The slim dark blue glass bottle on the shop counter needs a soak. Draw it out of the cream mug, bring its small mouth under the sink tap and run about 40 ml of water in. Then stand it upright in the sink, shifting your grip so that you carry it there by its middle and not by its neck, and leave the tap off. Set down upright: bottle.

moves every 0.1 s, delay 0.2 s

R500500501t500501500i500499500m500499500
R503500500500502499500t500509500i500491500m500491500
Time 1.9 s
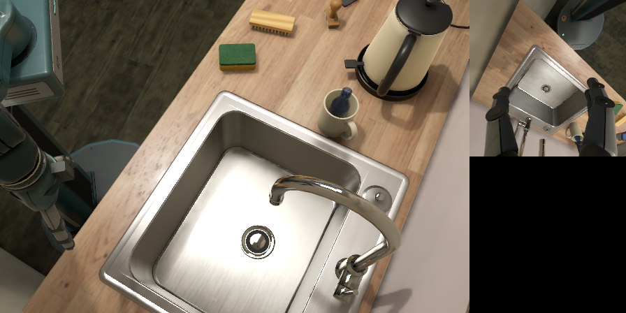C566 R441642294500600500478500597106t500437622i510562623m490562623e403570335

R507500499499504498500t500512500i500488500m500488500
R513501497499508496500t500511499i500489499m500489499
R519503494499512493500t500508499i500490499m500490499
R523504492498514492500t500507500i500489500m500489500
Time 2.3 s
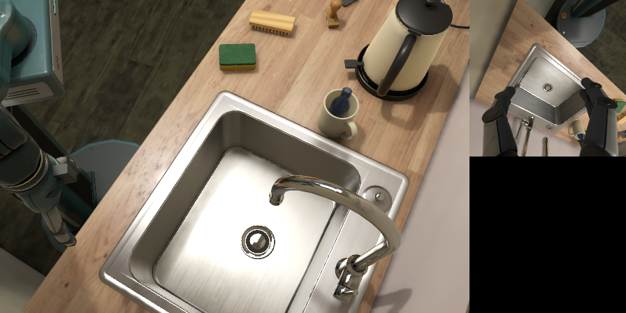C566 R442643293502600499482501598092t500446623i510552624m490552624e404570335

R526504491498516491500t500506500i500488500m500488500
R527504491498516491500t500506500i500488500m500488500
R528505491497516491500t500507500i500488500m500488500
R530506491497516490500t500508500i500494500m500494500
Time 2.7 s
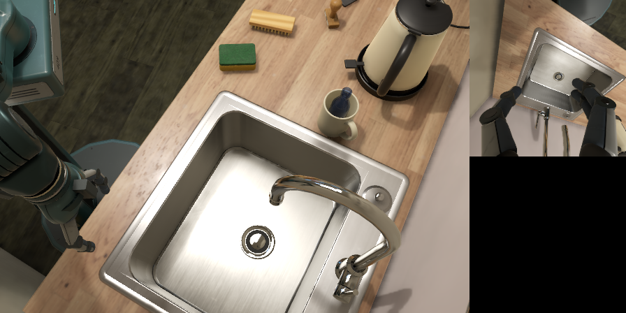C566 R453644289513599496504504600071t500455622i510539623m490539623e408571333

R531507491497516489500t500508500i500495500m500495500
R532508491497516489500t500509500i500496500m500496500
R534508491497516489500t500509500
R538510490497515489500t500502500i500495500m500495500
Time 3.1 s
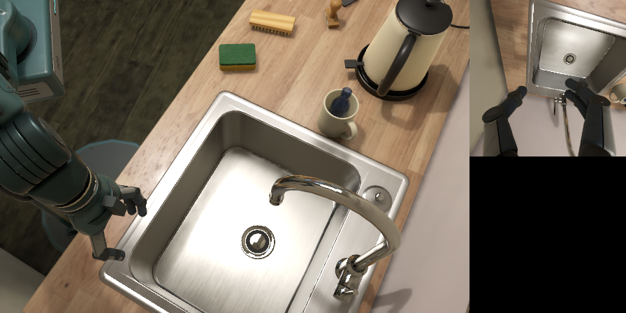C566 R466647284525596487528506596053t500463622i510531623m490531623e413573331

R540512490497514488500t500509498i500490498m500490498
R543515491496513488500t500504500i500498500m500498500
R546517491495513488500t500502500i500502500m500502500
R548519492494510488500
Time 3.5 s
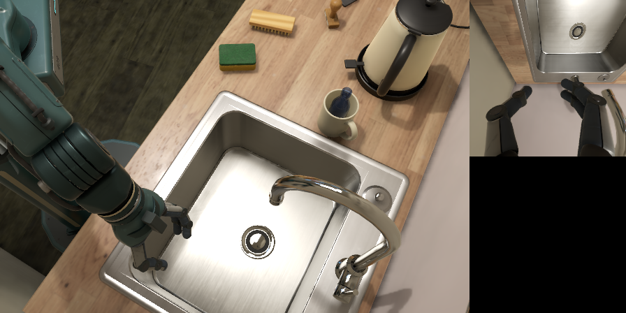C566 R485653278538589475551503586036t500473622i510523622m490523622e425577328

R549521492494507488500
R548523494494504489500
R547524495493502490500
R547524496492500490500
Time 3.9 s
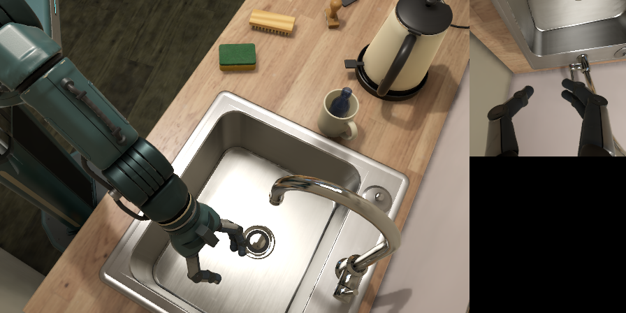C566 R506662274548580463561500579041t500472622i510527623m490527623e440585325

R547525496492497488500
R544524496491495487500
R539522495490495485500
R533518496490493484500
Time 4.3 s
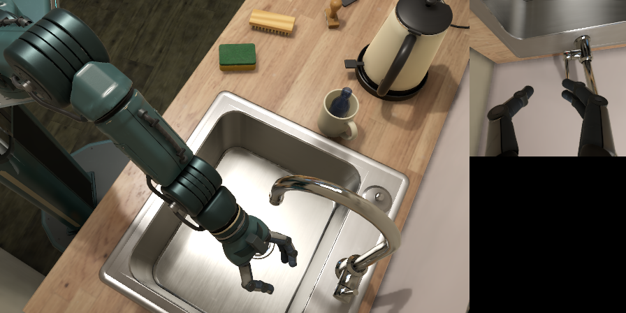C566 R526672271561566457559499581041t500472622i510527623m490527623e454600323

R527515498491492484500
R522512498491491485500
R518510498491491485500
R514508499492491486500
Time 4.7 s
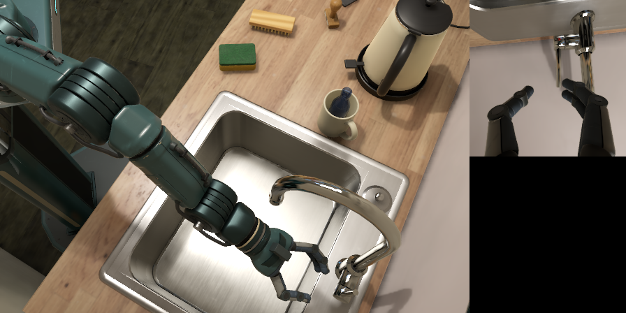C566 R538679270576548456551498586041t500472622i510527623m490527623e457612320

R510506500492492487500
R506504499494494489500
R503502500496495492500
R501501501497497496500
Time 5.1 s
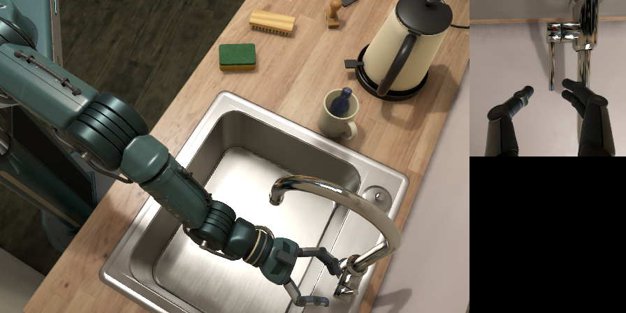C566 R545682269589525462539499592041t500472622i510527623m490527623e457632317

hold
hold
hold
hold
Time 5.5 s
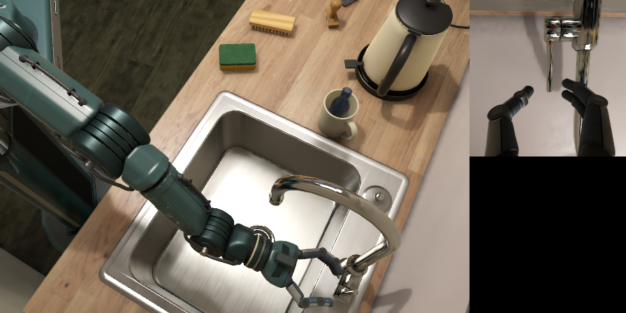C566 R546682269591521464537500593041t500472622i510527623m490527623e457635316

hold
R497498501
hold
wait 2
R506499499t500505500i500495500m500495500
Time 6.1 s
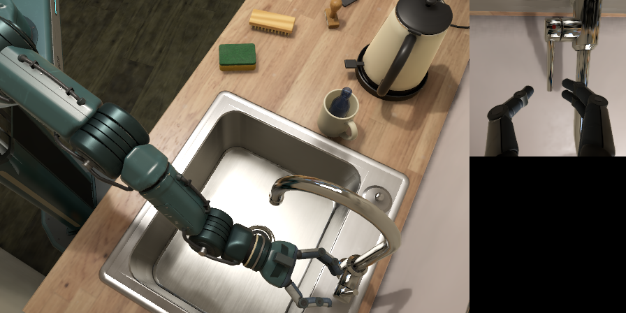C566 R545682269591521464537501593041t500472622i510527623m490527623e457634316

R514501497501499499500
R517502496t500505500
R511501497t500505500i500496500m500496500
R503499499499501500500t500505500i500496500m500496500
Ri500496500m500496500
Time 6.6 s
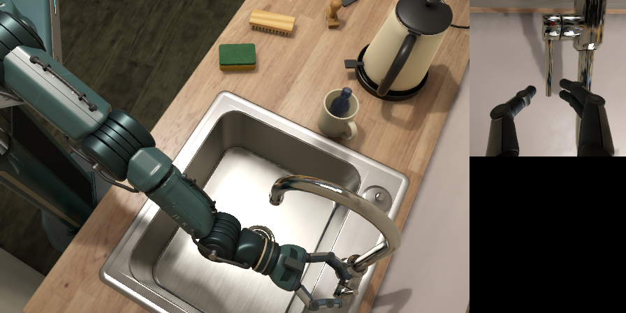C566 R550683267591521465536499593033t500476622i510523623m490523623e458644319

R497497500t500504499
Rt500501500i500499500m500499500
Rt500503499i500498499m500498499
Rt500499500i500499500m500499500
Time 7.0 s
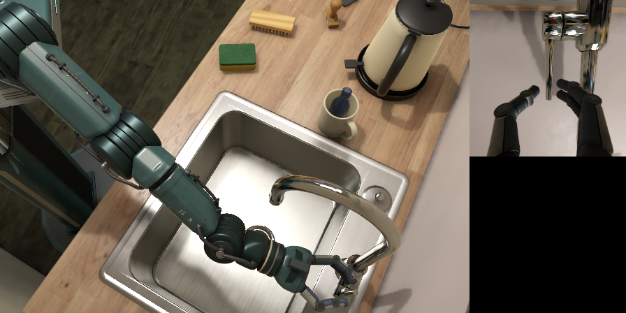C566 R551683266591521464537500593023t500482622i510519623m490519623e458649321

Rt500502500i500498500m500498500
Rt500506498i500496499m500496499e505497504
R498498501t500508498i500494499m500494499
Rt500497501i500501501m500501501e507493504
